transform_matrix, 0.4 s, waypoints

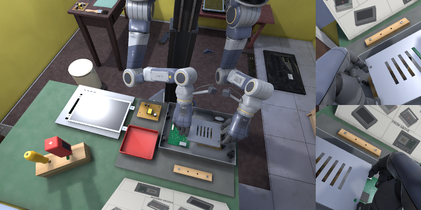R 475 29 923, 3 20 -98, 99 -16 0, 34, tips 14 13 124, 15 80 125, 6 43 74, -10 40 66, -21 39 60. L 497 179 924, -3 -20 -98, -99 15 0, 34, tips 14 -13 125, 15 -81 125, 6 -43 75, -10 -40 66, -22 -39 60. Base. Camera 760 -86 1576, -52 -3 -86, -8 100 1
right matrix: 0.156 0.987 0.031 0.475 0.967 -0.159 0.201 0.029 0.203 -0.001 -0.979 0.923; gripper: 0.034; thumb: 0.014 0.013 0.124; index: 0.015 0.080 0.125; middle: 0.006 0.043 0.074; ring: -0.010 0.040 0.066; little: -0.021 0.039 0.060
left matrix: -0.149 -0.988 -0.032 0.497 -0.969 0.153 -0.196 0.179 0.198 0.002 -0.980 0.924; gripper: 0.034; thumb: 0.014 -0.013 0.125; index: 0.015 -0.081 0.125; middle: 0.006 -0.043 0.075; ring: -0.010 -0.040 0.066; little: -0.022 -0.039 0.060
base: 0.000 0.000 0.000

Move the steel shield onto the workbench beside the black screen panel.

right matrix: 0.154 0.988 0.029 0.459 0.967 -0.157 0.202 -0.064 0.204 -0.003 -0.979 0.924; gripper: 0.033; thumb: 0.019 0.013 0.124; index: 0.016 0.080 0.126; ring: -0.010 0.040 0.067
left matrix: -0.153 -0.988 -0.035 0.481 -0.967 0.157 -0.199 0.082 0.202 0.003 -0.979 0.926; gripper: 0.033; thumb: 0.018 -0.013 0.125; index: 0.016 -0.080 0.126; ring: -0.010 -0.041 0.066; little: -0.021 -0.039 0.060
base: 0.000 0.000 0.001
